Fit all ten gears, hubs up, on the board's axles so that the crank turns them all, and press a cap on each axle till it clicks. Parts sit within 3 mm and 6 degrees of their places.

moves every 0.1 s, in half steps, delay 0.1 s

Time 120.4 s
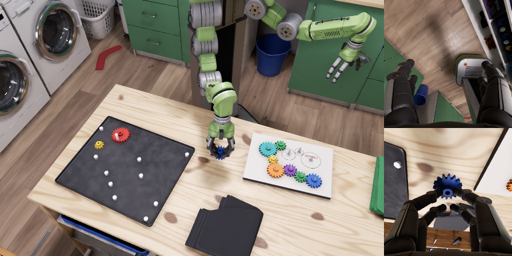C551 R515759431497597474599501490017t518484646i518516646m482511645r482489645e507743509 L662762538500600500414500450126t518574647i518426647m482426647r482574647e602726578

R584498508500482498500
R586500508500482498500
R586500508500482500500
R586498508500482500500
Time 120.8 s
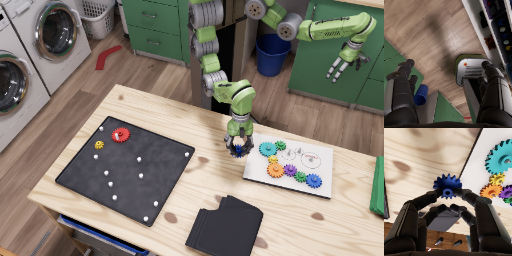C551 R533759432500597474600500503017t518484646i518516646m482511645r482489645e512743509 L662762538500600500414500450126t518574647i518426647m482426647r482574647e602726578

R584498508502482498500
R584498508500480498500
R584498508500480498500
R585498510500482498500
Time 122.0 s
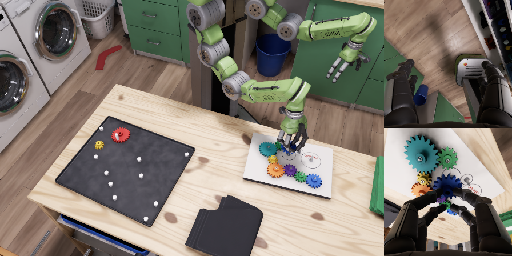C551 R584762436509597477592501539017t518484646i518516646m482511645r482489645e534740502 L662762538500600500414500450126t518574647i518426647m482426647r482574647e602726578

R504508501
hold
hold
Re488472514
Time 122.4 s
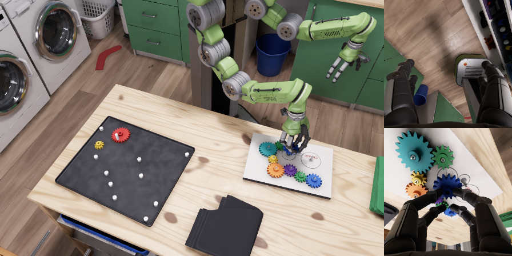C551 R585763436510597477592500540017t518484646i518516646m482511645r482489645e535741502 L662762538500600500414500450126t518574647i518426647m482426647r482574647e602726579

Re488472514
Re488472514
Re488472514
Re488470514
Re488470514
Re488470514
Re488470514
R496500501
hold
Re488472514
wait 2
R498498502500502500500
R498498502500508500500
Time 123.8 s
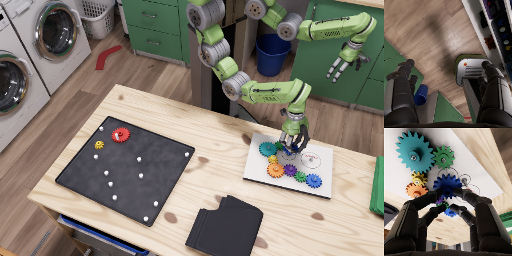C551 R585764436510597477592500540017t518484646i518516646m482511645r482489645e534741502 L662762538500600500414500450126t518574647i518426647m482426647r482574647e602726578

R496498501500514500500
R496498501500518500500
R494500501498520500500
R496500503500518500500
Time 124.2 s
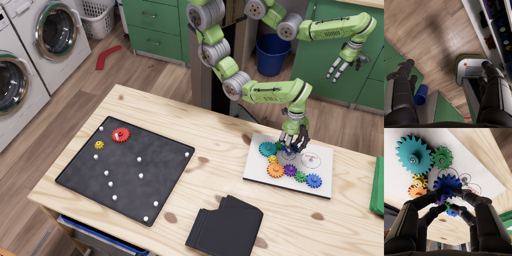C551 R584763436508597476595500532017t518484646i518516646m482511645r482489645e535741502 L662762538500600500414500450126t518574647i518426647m482426647r482574647e602726578

R496502501500512500500
R498506500500506500500
R496512503500504500500
R498514502
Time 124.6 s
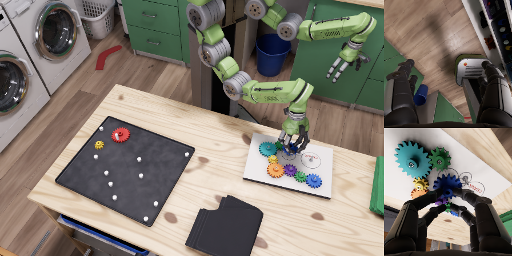C551 R584764436506597475597500523017t518484646i518516646m482511645r482489645e535741502 L662762538500600500414500450126t518574647i518426647m482426647r482574647e602726578

R498520502
R498522500
R498524500
R498524500
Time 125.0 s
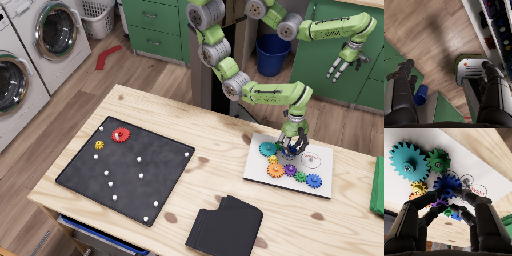C551 R584768437505597475598500522017t518484646i518516646m482511645r482489645e535743503 L662762538500600500414500450126t518574647i518426647m482426647r482574647e602726578

R496522503
R496518503i500495499m500499500r500501500
R498510500
R498504500i500494498
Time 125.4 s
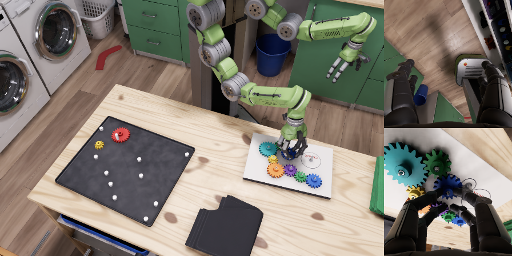C551 R584773437505597475598500522017t518484646i518517647m482511645r482489645e533745504 L662762538500600500414500450126t518574647i518426647m482426647r482574647e602726578

hold
hold
R496498501t500501500i500498499
R496496501t500501500i500500501
R498494500t500499500i500501500m500501500r500499500
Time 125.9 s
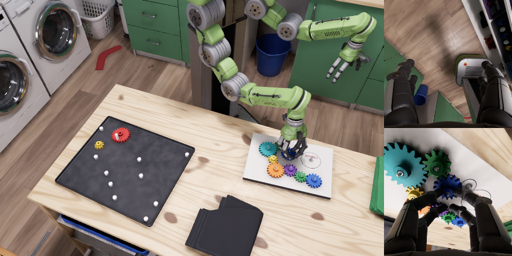C551 R584773437506597475598500522017t518484646i518517646m482510645r482490645e533745504 L662762538500600500414500450126t518574647i518426647m482426647r482574647e602726578

R498492500t500498500i500501500m500502500r500498500
R498480502t500497500i500502499m500503500r500497500
R496468503t500497500i500503500m500504500r500496500
R486448502500502500500m500507501r500494501
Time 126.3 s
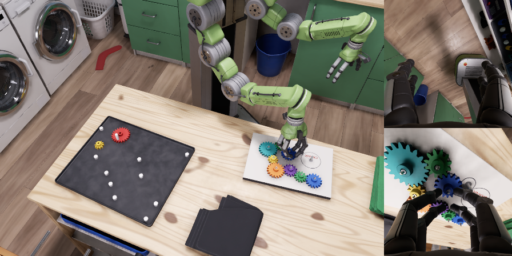C551 R584771437505597475598500522021t518481646i518519646m482512645r482488645e534744504 L662762538500600500414500450126t518574647i518426647m482426647r482574647e602726578

R468436503500506500500m500507501r500493501
R437444508500512500500t500499500
R407464513500516500500m500503501r500496501
R391482514500520500500
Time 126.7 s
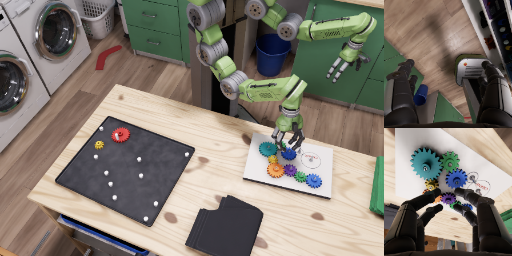C551 R575760438504597474599500517025t518480646i518521647m482519646r482481646e532741503 L662762538500600500414500450126t518574647i518426647m482426647r482574647e602726578

R387492513500520500500m500501500
R387498513502520502500m500501500
R386500511502522502500
R386500511500522502500
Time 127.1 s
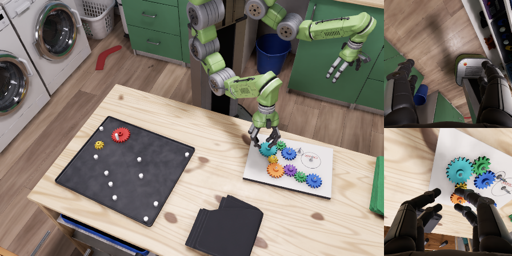C551 R552758440502597474600499503025t518479646i518521647m482520646r482480647e521742510 L662762538500600500414500450126t518574647i518426647m482426647r482574647e602726578

R386502507500522502500
R387500502500522502500
R386500498500522502500
R386500497500522502500
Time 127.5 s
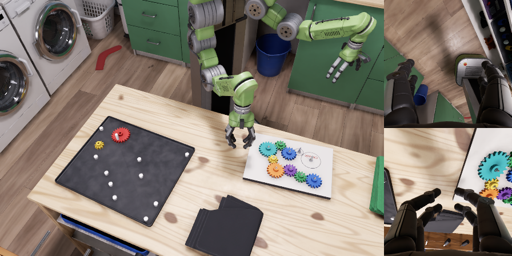C551 R529758441498597474599499488025t518479646i518521647m482521646r482479647e511742516 L662762538500600500414500450126t518574647i518426647m482426647r482574647e602726578

R386500495500522502500
R386500495500520502500
R386500498500520502500
R387500504500520502500
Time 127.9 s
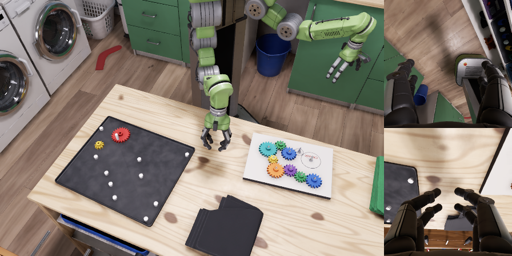C551 R506758440494597475596499474025t518479646i518521647m482521646r482479647e506743518 L662762538500600500414500450126t518574647i518426647m482426647r482574647e602726578

R388500510500520502500
R387500517500520502500
R388500522500520502500
R391498528500520502500
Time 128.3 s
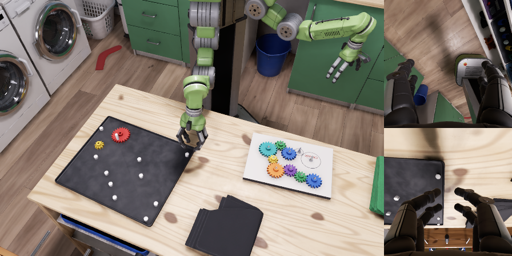C551 R483759442490597476592499460025t518479646i518521647m482521646r482479647e501743518 L662762538500600500414500450126t518574647i518426647m482426647r482574647e602726578

R392498532500520502500
R394498536500520502500
R395498538500520502500
R394500536500522502500
